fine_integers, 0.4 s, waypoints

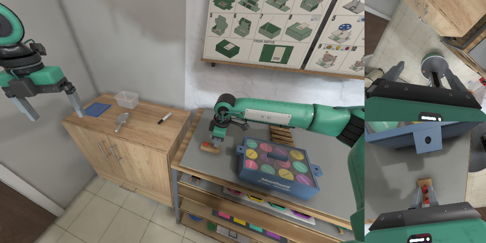R 566 -232 65, 1 0 -100, -88 47 -1, 16. L 501 284 333, 0 0 -100, 0 -100 0, 110. Base. Camera 140 -11 569, 76 -10 -64, -14 -99 0
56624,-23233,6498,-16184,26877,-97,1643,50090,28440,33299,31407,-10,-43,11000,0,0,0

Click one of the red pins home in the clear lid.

55498,-24089,13498,-16077,27004,39,0,50145,28384,33288,31407,-10,-24,11000,1,-1,-2
